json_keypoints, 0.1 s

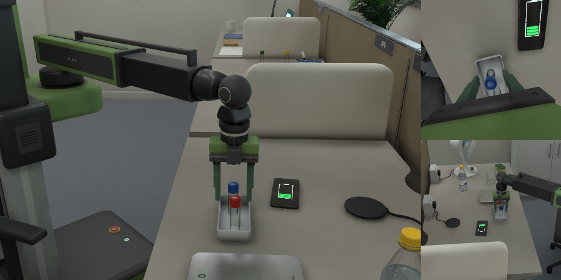R 127 -752 58, 0 0 -100, 70 -71 0, 62. Camera -510 -1401 569, 61 70 -38, 75 -66 -1
{"arm": {"points": [127.2, -752.3, 178.3, 98.5, -723.1, 58.3, 156.2, -781.7, 58.4]}}

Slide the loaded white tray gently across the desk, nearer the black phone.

{"arm": {"points": [125.2, -755.4, 178.2, 84.9, -714.2, 58.1, 165.9, -796.4, 58.2]}}
